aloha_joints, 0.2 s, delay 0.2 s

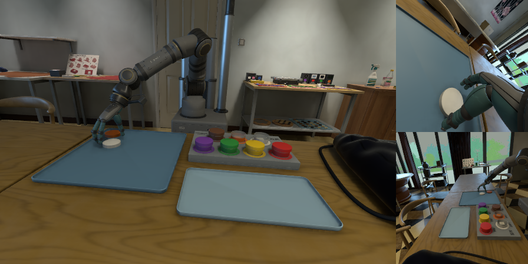R joints -19 39 -62 108 -103 -31 122, 493 -242 34, 0 0 -100, 87 -49 0, 77, tips 13 -6 105, 20 84 105, 5 84 105. Torso joints 396. Base. Camera 1076 102 299, -93 -6 -36, -9 100 4
[-0.337, 0.677, -1.079, 1.883, -1.791, -0.538, 2.122, 0.95, 0.013, -0.006, 0.105, 0.020, 0.084, 0.105, 0.005, 0.084, 0.105, 0.396, 0.000, 0.000, 0.000]

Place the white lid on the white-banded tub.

[-0.301, 0.701, -1.024, 1.888, -1.719, -0.509, 2.059, 0.79, 0.013, 0.001, 0.105, 0.020, 0.076, 0.105, 0.005, 0.075, 0.105, 0.396, 0.000, 0.000, 0.000]
